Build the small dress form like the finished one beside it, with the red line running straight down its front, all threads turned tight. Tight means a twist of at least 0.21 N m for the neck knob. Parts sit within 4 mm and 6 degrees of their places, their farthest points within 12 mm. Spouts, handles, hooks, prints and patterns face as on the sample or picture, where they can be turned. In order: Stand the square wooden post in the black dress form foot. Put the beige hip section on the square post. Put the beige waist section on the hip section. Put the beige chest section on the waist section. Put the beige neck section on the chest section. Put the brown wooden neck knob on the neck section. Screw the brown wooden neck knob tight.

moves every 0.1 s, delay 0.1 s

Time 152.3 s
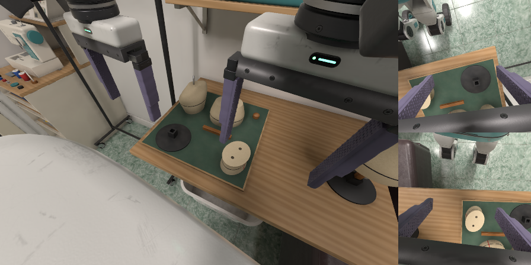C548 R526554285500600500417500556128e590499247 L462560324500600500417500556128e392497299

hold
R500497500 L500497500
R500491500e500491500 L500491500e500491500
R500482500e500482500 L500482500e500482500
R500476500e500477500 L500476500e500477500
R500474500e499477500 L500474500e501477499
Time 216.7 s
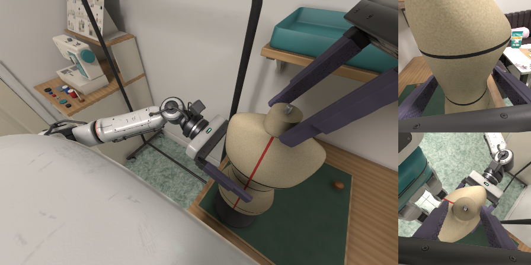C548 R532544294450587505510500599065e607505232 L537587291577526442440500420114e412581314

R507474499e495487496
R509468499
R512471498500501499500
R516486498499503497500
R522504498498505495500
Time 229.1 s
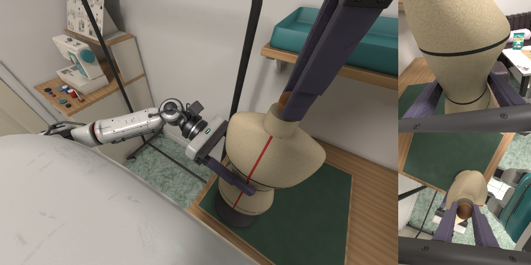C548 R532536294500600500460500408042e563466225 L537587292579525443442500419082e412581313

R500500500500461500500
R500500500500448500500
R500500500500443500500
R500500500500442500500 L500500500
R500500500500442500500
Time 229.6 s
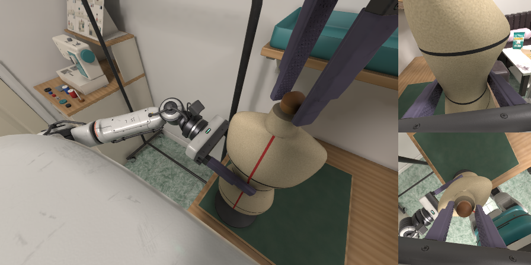C548 R532537294500600500532500405043e571471229 L537587292578526443442500419082e411581313

R500500500500442500500
R500500500500441500500
R500500500500441500500e510514511
R500500500500442500500
R499500500500442500500
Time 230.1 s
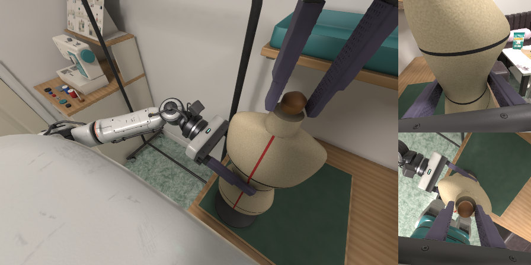C548 R532537294500600500599500486043e580479236 L537587292578525443442500419082e411581313

R500500500500442500500
R500500500500442500500
R500500500500442500500e506513510
R500500500500442500500
R500501499501442499500e502505504
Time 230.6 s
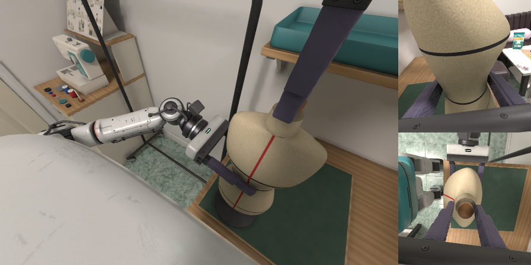C548 R532537294499600500548500588043e585489244 L537587292578525443441500419082e411581313

R499501500501442500500e499499499
R499499500500442500500e499500500
R500500500500442500500e500500500
R500501500500441500500e500501501
R500500500500441499500e499500501
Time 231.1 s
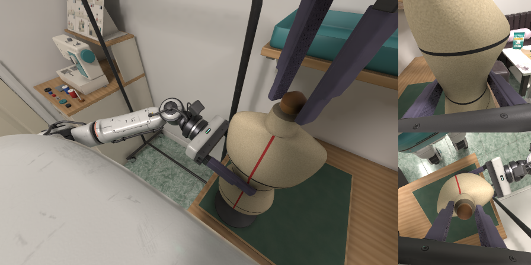C548 R532537294499600500444499583043e585490244 L537587292578525443441500419082e412581313

R500500500500442499500e499498499
R500500500500442500500e500500500
R500500499500442500500e501500500
R500500500500443500474
R500500500500451500500e502508505
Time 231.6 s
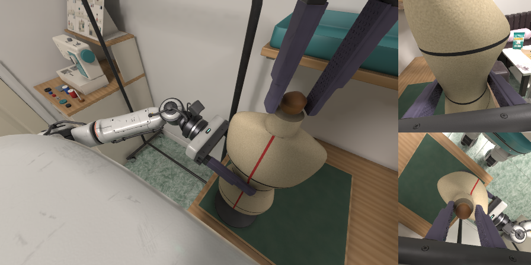C548 R532537294500600500401500488043e585491245 L537587292578525443441500419082e411581313

R500500500500462500500
R500499500501479499500
R500500500
R500500500500499500500
hold
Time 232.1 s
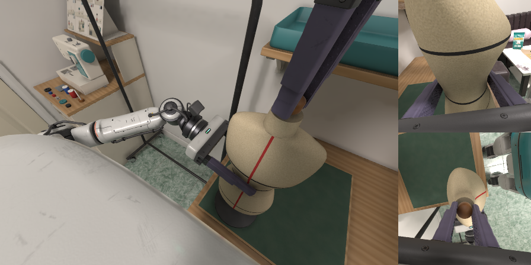C548 R532536294500600500416500445029e585493246 L537587292579525443442500419082e411581313

hold
hold
R500500500500519500500
R500500500500539500500
R500500500500550500500e496486490
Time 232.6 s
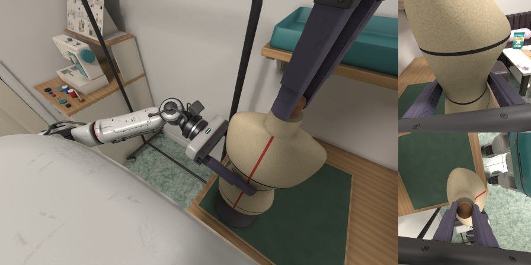C548 R532537294500600500407500462029e585491245 L537587292578525443441500419082e411581313

R500500500500554500500
R500500500500556500500
R500500500499556500500e493484489
R500500500499557500500
R500500500500557500500
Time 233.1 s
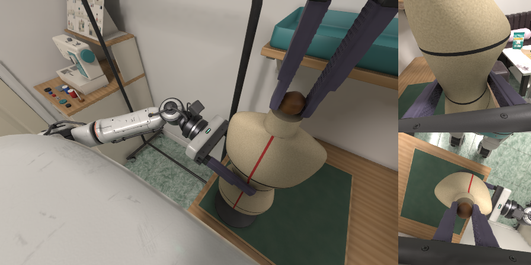C548 R532537294500600500420500559029e582483239 L537587292578525443441500419082e411581313

R500500499500556500500e490485488
R500500499500556500500
R500500499499557500500e486484488
R500500500499557500500
R500500500499556500500
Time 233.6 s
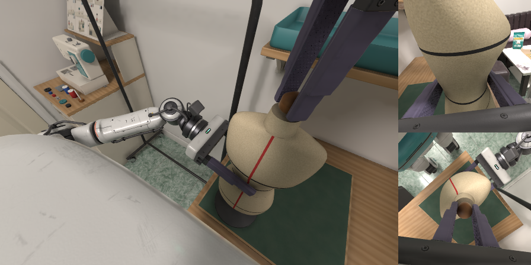C548 R532537294499600500514500599029e576475232 L537587292578525443441500419082e412581313

R500500500500556500500e483486489
R500500499500556500500
R500500499500556500500
R500500500499557500500
R500500500499557500500e491496497
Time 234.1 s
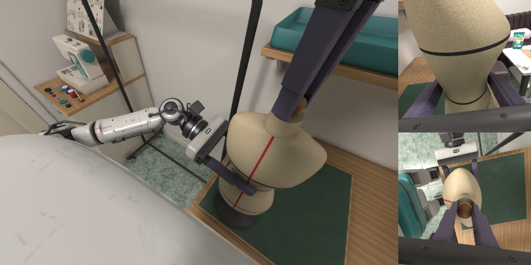C548 R532537294500600500593500537029e567468227 L537587292578525443441500419082e412581313

R499500500500556500500e499499499
R500500500500556500500e500500499
R500500500500557500500e499500500
R500500500500557500500e499500500
R500500499500556500500e500500500
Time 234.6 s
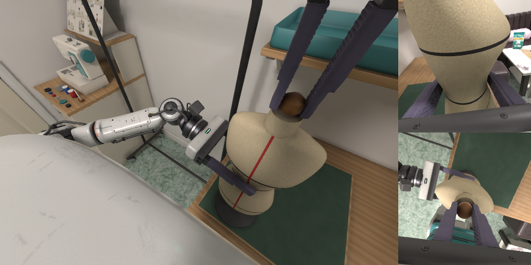C548 R532537294500600500577500436029e566468227 L537587292578525443441500419082e411582313

R500500499500556500500e500500501
R500500500499557500500e500500501
R500500500499556501514e498500501
R500500499499547500500e495498499
R500500499499534500500e499500501
